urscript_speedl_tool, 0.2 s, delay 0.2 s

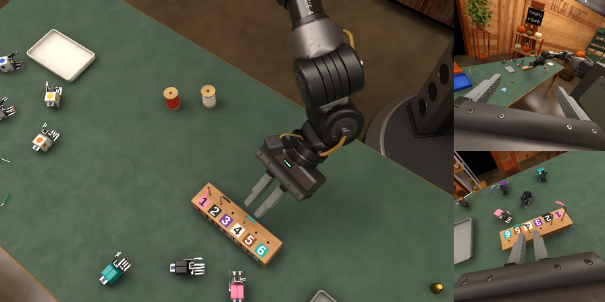R 24 748 265, -58 67 -46, -62 -1 78, 16. L 809 420 221, -98 19 0, -1 -4 100, 110. Camera 820, -3 89 45, 100 4 0

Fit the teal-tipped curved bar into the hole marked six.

speedl(in_tool([0.001, 0.001, 0.034, 0.00, 0.00, 0.00]), a=5) # right
rq_move(218) # right
speedl(in_tool([0.000, 0.000, 0.000, 0.00, 0.00, 0.00]), a=5) # left
rq_move(0) # left
